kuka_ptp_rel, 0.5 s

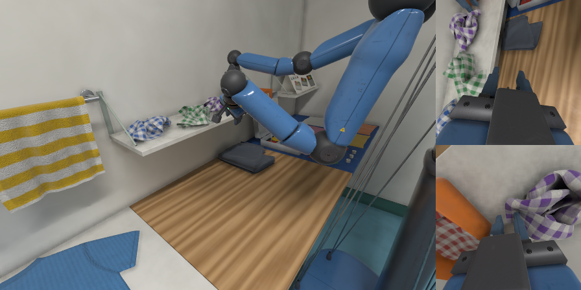R joints -16 59 44 -1 -95 -146, 735 -27 1162, 15 3 -99, 30 95 7, 25. L joints 23 9 122 48 -106 -101, 512 230 1178, 48 -57 -67, -81 1 -59, 40. Torso joints 836. Base. Camera 26 834 1408, 63 -66 -41, -74 -67 -6

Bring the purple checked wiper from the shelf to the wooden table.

R: PTP_REL {A1 0.03, A2 -0.14, A3 -0.19, A4 0.01, A5 0.32, A6 -0.02}
